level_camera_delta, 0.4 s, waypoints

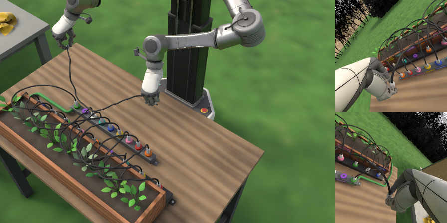R -427 1062 1263, 1 98 18, -83 11 -55, 0, tips 17 40 133, 18 63 135, 7 49 67, -11 47 60. L -38 1088 965, 18 98 7, 29 -12 95, 0, tips 17 -39 134, 17 -62 135, 7 -48 67, -11 -47 60. Base. Camera 1340, 1 77 64, 100 -2 0

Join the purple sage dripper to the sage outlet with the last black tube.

R559462463481518474501t493516494i502482493m500501499r500500500 L487450519518484527499t504482494i502516493m500499499r500499499 B500500500
